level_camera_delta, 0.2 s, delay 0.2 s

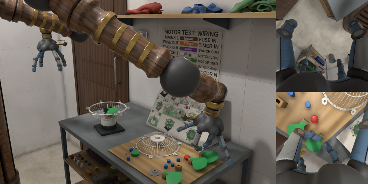R 284 578 1042, -12 98 13, 76 0 65, 18, tips 0 -19 163, 146 0 157, 0 19 164, -140 0 163. L -572 309 1638, 0 100 0, 77 0 -64, 195, tips 0 110 179, 110 0 179, 0 -110 179, -110 0 179. Base. Camera 634, 0 28 96, 100 1 0

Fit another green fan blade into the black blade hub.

R500518501500500500501t500499500i500500500m500500500r494500494 L500500500500500500500 B500500500
